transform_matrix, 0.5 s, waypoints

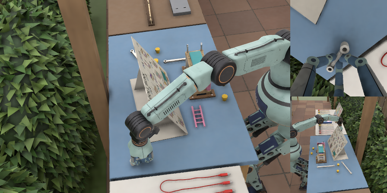R 614 286 37, 7 -11 -99, -19 97 -12, 3, tips 0 -14 146, 7 5 145, -5 4 146. Base. Camera 548 1048 1164, 1 -70 -71, -99 8 -10
matrix: -0.979 -0.191 0.069 0.614 -0.198 0.974 -0.111 0.286 -0.046 -0.122 -0.991 0.037; gripper: 0.003; thumb: 0.000 -0.014 0.146; index: 0.007 0.005 0.145; middle: -0.005 0.004 0.146
base: 0.000 0.000 0.000

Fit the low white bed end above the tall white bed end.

matrix: -0.987 -0.147 0.067 0.461 -0.154 0.982 -0.112 0.260 -0.049 -0.121 -0.991 0.110; gripper: 0.000; thumb: 0.000 -0.001 0.139; index: -0.005 -0.003 0.137; middle: 0.008 -0.006 0.137
